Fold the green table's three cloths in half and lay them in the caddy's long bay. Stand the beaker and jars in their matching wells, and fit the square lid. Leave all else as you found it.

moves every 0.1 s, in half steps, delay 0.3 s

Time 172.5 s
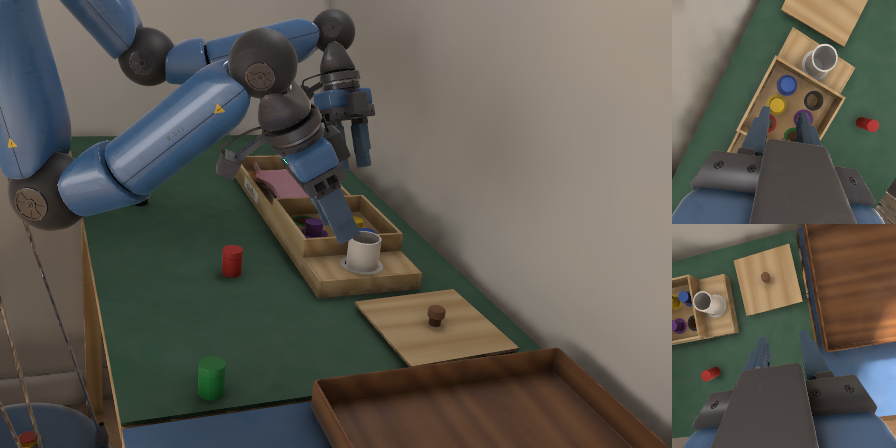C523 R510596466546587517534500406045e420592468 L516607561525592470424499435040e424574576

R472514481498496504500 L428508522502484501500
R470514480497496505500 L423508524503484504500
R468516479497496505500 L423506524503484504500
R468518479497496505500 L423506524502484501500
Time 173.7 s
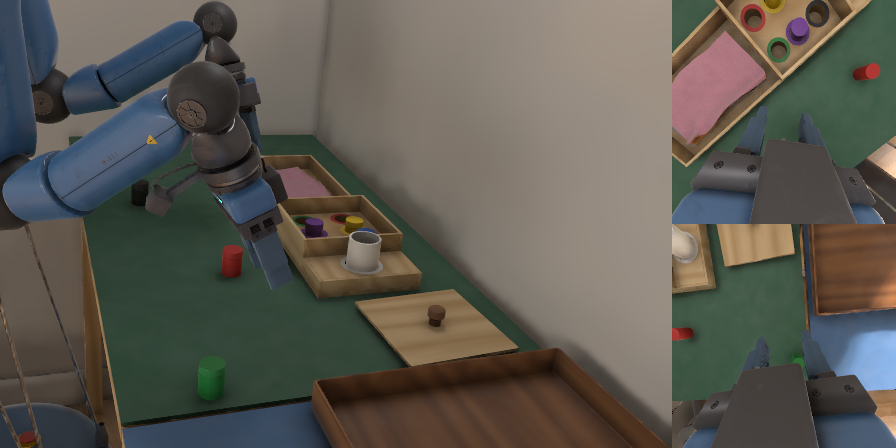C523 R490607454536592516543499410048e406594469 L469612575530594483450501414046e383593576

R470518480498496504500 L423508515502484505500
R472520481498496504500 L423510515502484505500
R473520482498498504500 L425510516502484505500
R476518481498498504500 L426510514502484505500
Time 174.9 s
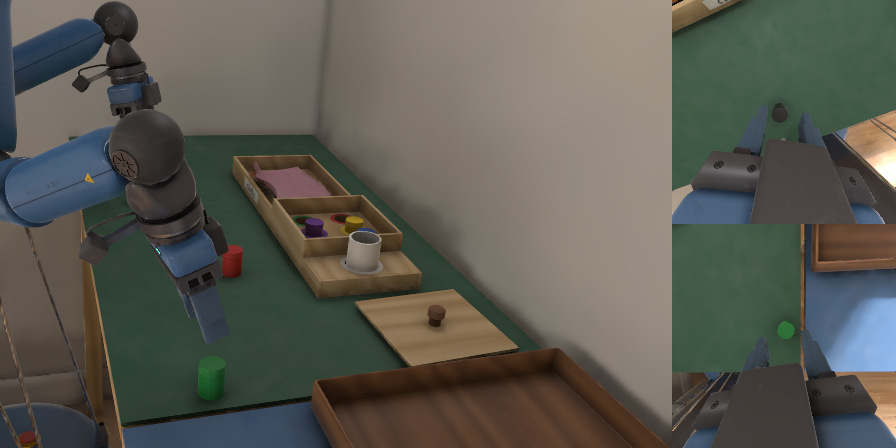C523 R473620442527595515549500413048e396594475 L423619584524597496481500402046e337589565

R499514497 L491522504
R498512499 L495518504
R500506500 L497510501
hold
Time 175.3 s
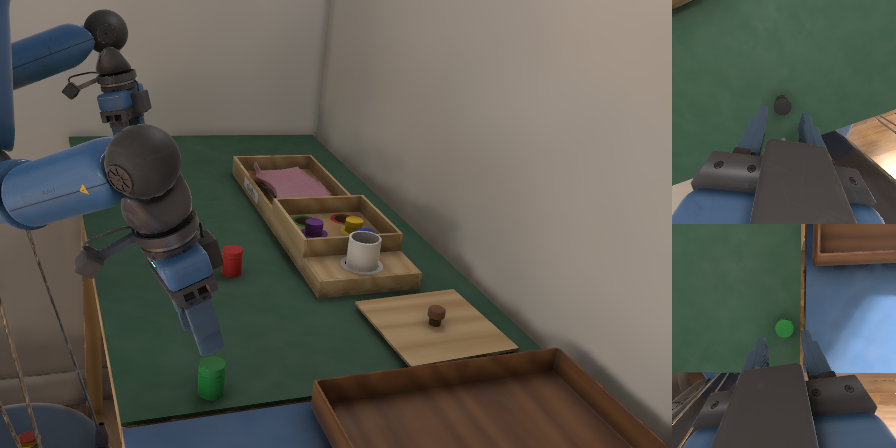C523 R473624441527595515549500413048e395594476 L420623585524597496482501402046e333588562

hold
R500500500
R500502500 L500502500
R504510502 L502512501
R506520505 L504522500
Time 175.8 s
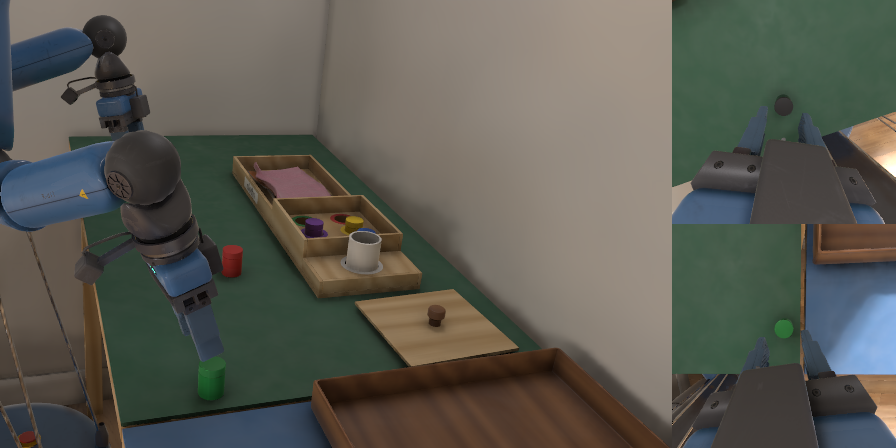C523 R473624441527595515549500413048e395594476 L419624585524597497482501402046e332587562

R508530506 L507528499
R511532505 L510532498
R508530506 L510530498
R506524505 L505524498
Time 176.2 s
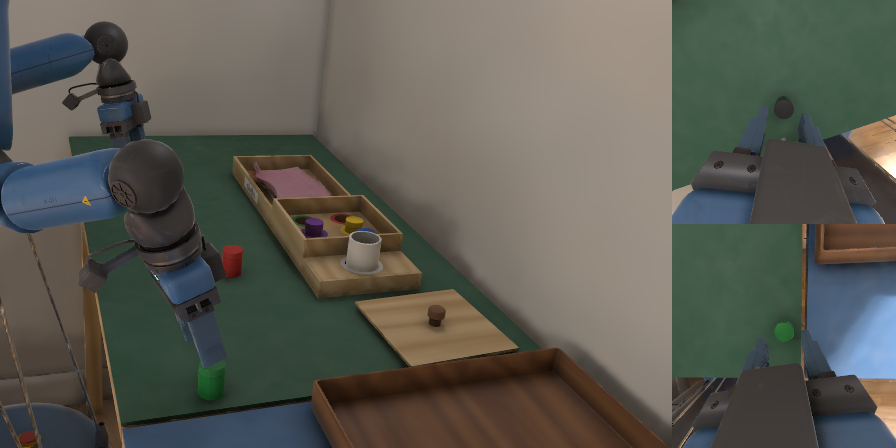C523 R474629442527595515549500413048e394594476 L420629585524597497482501402046e332587562

R505516503 L503516499
R504510502 L503510499
R502508501 L503508499
R502508501 L502508501
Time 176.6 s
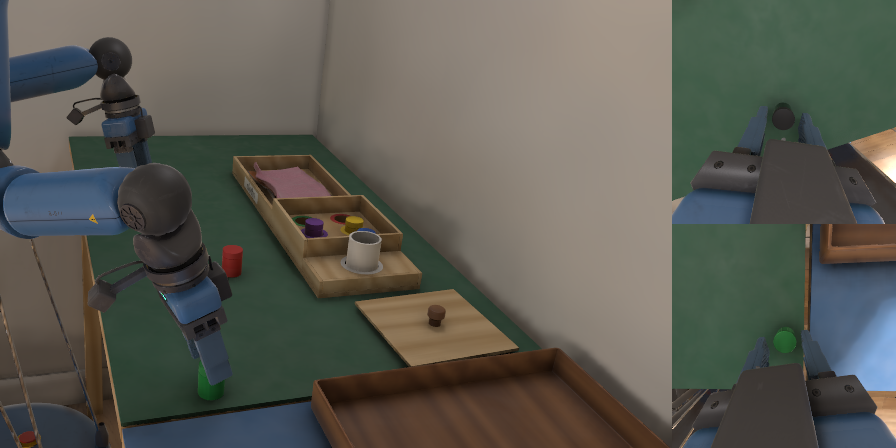C523 R476634443527595515549500413048e394594476 L422634585524597497482501402046e332587563

R502506501 L502506501
hold
R500502500 L500502500
R500500500
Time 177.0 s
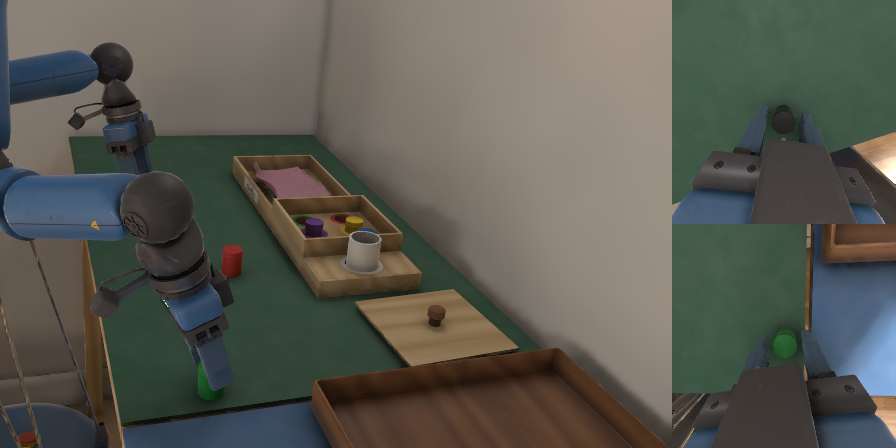C523 R476636443527595515549500413048e394594476 L422636585524597497482501402046e332587563

hold
hold
R500500500500500500496 L500498500500500500496
hold
L500500500
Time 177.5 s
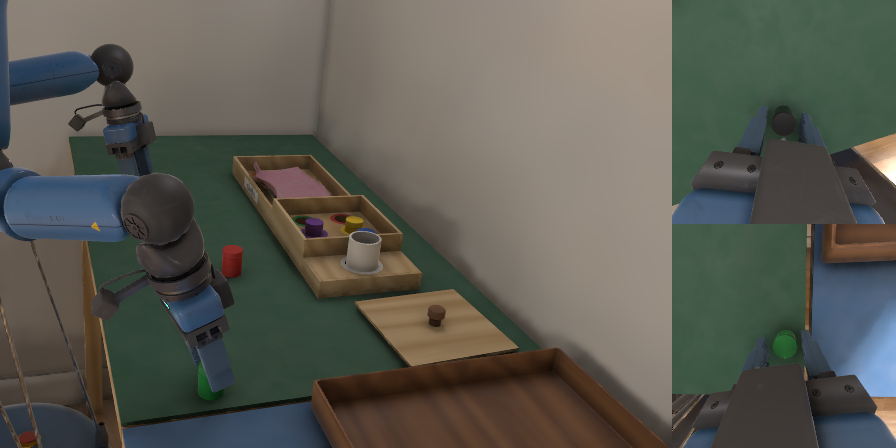C523 R476636443527595515549500413048e394594476 L422636585524597497482501402046e332587563

hold
L500500500500500500496
R500500500500500500496
L500500500500500500496
R500498500500500500496
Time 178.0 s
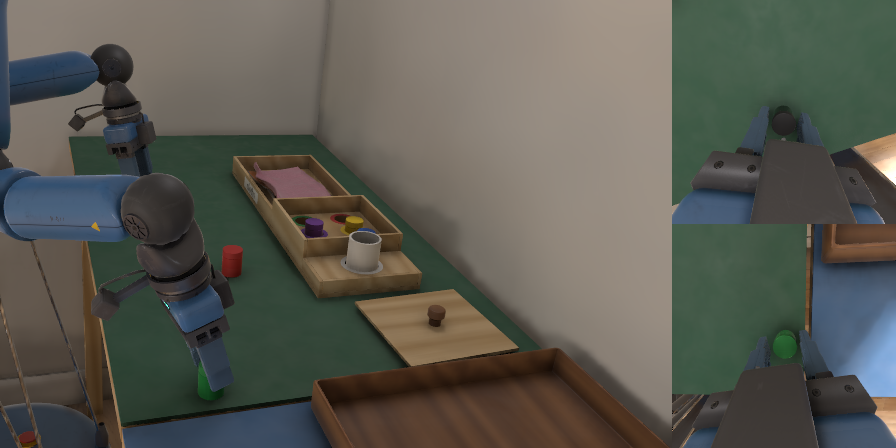C523 R476636443527595515549500413044e394594476 L422636585524597497482501402038e332587563

L500500500500500500496
R500500500500500500496
L500498500498500499496
R500500500500500500496
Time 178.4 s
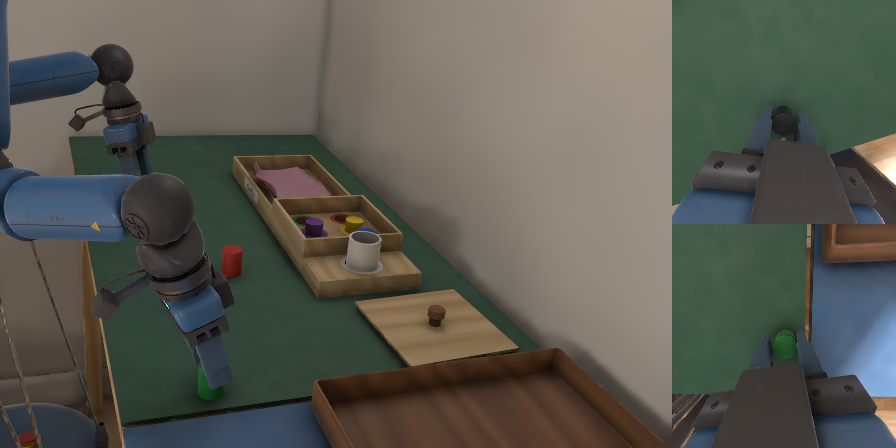C523 R476636443527595515549500413036e394594476 L422636585524597497482501402032e332587563

hold
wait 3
R500492500 L500490500500502500500
R500486500 L501482498
R500482500500498500500 L501474498500504500500
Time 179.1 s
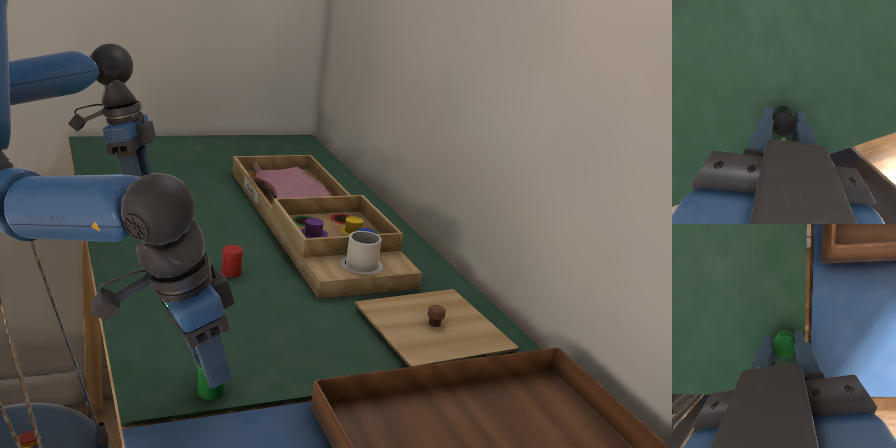C523 R476636443527595515549500413031e394594476 L422636585524597496482500402031e332587562

R500478500500496500500 L504470497500506500500
R500476500 L509464496500506500500
R499478502500496500500 L515460492500508500500
R503478504500494500500 L522458489500510500500
